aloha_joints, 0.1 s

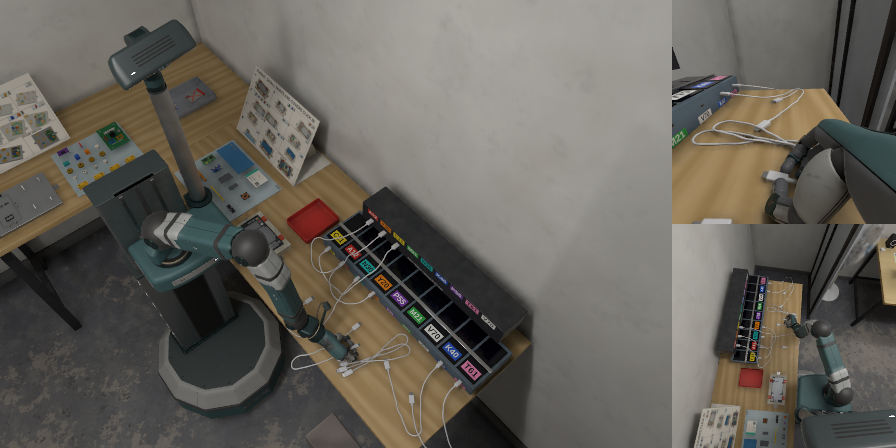R joints -26 65 104 -44 57, 592 300 -3, 19 65 -73, 96 -28 0, 1, tips 18 34 106, 18 58 107, 6 44 72. Torso joints 711. Base. Camera 1123 -144 1703, -46 34 -82, 63 78 -3
[-0.454, 1.140, 1.823, -0.771, 0.995, 0.02, 0.018, 0.034, 0.106, 0.018, 0.058, 0.107, 0.006, 0.044, 0.072, 0.711, 0.000, 0.000, 0.000]

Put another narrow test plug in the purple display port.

[-0.454, 1.140, 1.823, -0.770, 0.996, 0.00, 0.018, 0.038, 0.104, 0.020, 0.053, 0.106, 0.006, 0.044, 0.069, 0.711, 0.000, 0.000, 0.000]
